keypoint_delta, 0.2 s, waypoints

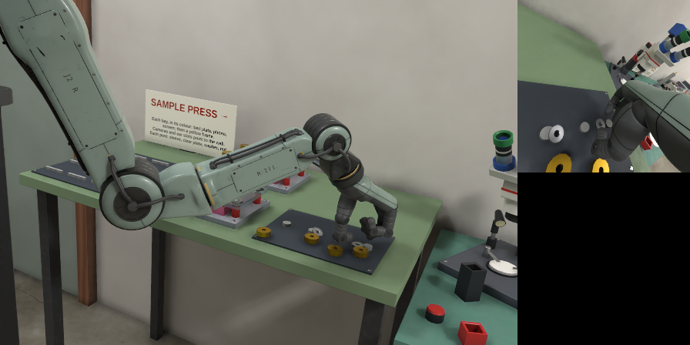R 242 423 898, 1 100 0, 91 -1 41, 19, tips 22 30 128, 23 83 131, 8 52 89, -13 48 80. Camera 431, 3 31 95, 100 -8 0

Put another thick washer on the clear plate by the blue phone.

R500509500504500502496500498t500500500i500501500m500500499r500500500
